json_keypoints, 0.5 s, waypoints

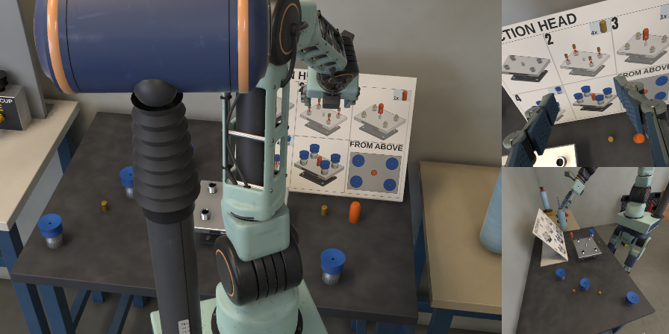R 479 -289 1131, 62 -24 -74, -35 -93 0, 72. Base. Camera -610 194 1930, 74 -21 -64, -27 -96 0
{"arm": {"points": [404.0, -259.6, 1220.3, 495.2, -245.7, 1131.0, 462.7, -331.4, 1131.4]}, "base": [0.0, 0.0, 0.000]}

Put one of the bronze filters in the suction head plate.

{"arm": {"points": [516.5, -223.6, 1164.2, 589.9, -203.4, 1060.8, 557.7, -289.2, 1061.7]}}
